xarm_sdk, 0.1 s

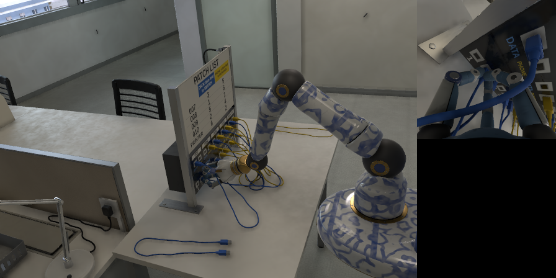R 681 -82 97, 88 -4 -47, 19 -88 43, 3, tips 0 -12 145, 1 1 139, -10 10 146. Base. Camera 69 1019 938, 41 -78 -47, -91 -41 -12
arm.set_servo_cartesian([680.5, -81.7, 96.9, 137.8, -50.4, 46.9])
arm.set_gripper_position(18)
arm.move_thumb(0.0, -12.2, 145.1)
arm.move_index(1.4, 1.4, 139.2)
arm.move_middle(-10.0, 10.3, 145.8)
base.move(0.0, 0.0, 0.0)

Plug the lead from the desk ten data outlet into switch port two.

arm.set_servo_cartesian([687.0, -81.4, 96.7, 137.6, -50.5, 47.2])
arm.set_gripper_position(60)
arm.move_thumb(0.0, 8.3, 133.2)
arm.move_index(-12.1, -6.6, 128.5)
arm.move_middle(15.0, -8.6, 124.8)
base.move(0.3, 0.0, 0.0)
